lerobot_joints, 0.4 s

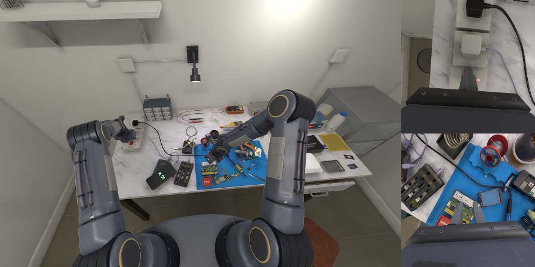R joints 2 54 6 108 -70 15 31, 481 -113 71, 22 18 -96, 58 -81 -2, 22. L joints 11 69 -19 54 3 31 -20, 685 374 57, 35 4 -94, 0 -100 -4, 0. Torso joints 568. Base. Head -6 50. Camera 50 -8 828, 64 -7 -77, -10 -99 0
{"right_j1.pos": 2.1, "right_j2.pos": 53.6, "right_j3.pos": 6.1, "right_j4.pos": 108.2, "right_j5.pos": -70.2, "right_j6.pos": 15.3, "right_j7.pos": 31.0, "right_grip.pos": 20, "left_j1.pos": 11.0, "left_j2.pos": 69.1, "left_j3.pos": -18.5, "left_j4.pos": 54.4, "left_j5.pos": 3.3, "left_j6.pos": 31.3, "left_j7.pos": -20.1, "left_grip.pos": 0, "t1.pos": 568.1, "forward.pos": 0.0, "left.pos": 0.0, "turn_left.pos": 0.0, "pan.pos": -5.9, "tilt.pos": 50.0}

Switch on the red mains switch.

{"right_j1.pos": 11.4, "right_j2.pos": 54.1, "right_j3.pos": 13.7, "right_j4.pos": 108.8, "right_j5.pos": -70.1, "right_j6.pos": 18.1, "right_j7.pos": 10.1, "right_grip.pos": 20, "left_j1.pos": 10.6, "left_j2.pos": 68.1, "left_j3.pos": -18.7, "left_j4.pos": 55.3, "left_j5.pos": 3.2, "left_j6.pos": 31.9, "left_j7.pos": -20.0, "left_grip.pos": 0, "t1.pos": 567.9, "forward.pos": -0.2, "left.pos": 0.0, "turn_left.pos": 0.0, "pan.pos": -6.1, "tilt.pos": 49.9}
